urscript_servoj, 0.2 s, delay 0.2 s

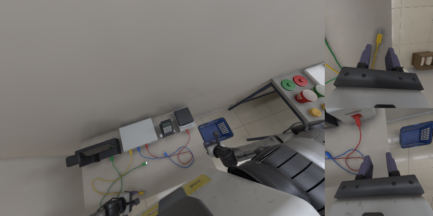R joints -26 67 -63 131 -29 -64 103, 96 -314 161, 42 -7 -91, -16 -99 0, 36. L joints 31 60 -124 111 12 -21 -17, 45 266 69, -18 -41 -89, -92 39 0, 38. Torso joints 652. Camera 209 -26 926, 32 -17 -93, -47 -88 0
servoj([-0.4507, 1.1774, -1.1031, 2.2861, -0.5089, -1.1150, 1.7932]) # right
rq_move(158) # right
servoj([0.5348, 1.0435, -2.1559, 1.9370, 0.2013, -0.3585, -0.2913]) # left
rq_move(153) # left
set_torso([0.652])

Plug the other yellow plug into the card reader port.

servoj([-0.4509, 1.1788, -1.1028, 2.2865, -0.5089, -1.1147, 1.7939]) # right
servoj([0.5209, 1.0029, -2.1551, 1.9087, 0.1979, -0.3676, -0.2938]) # left
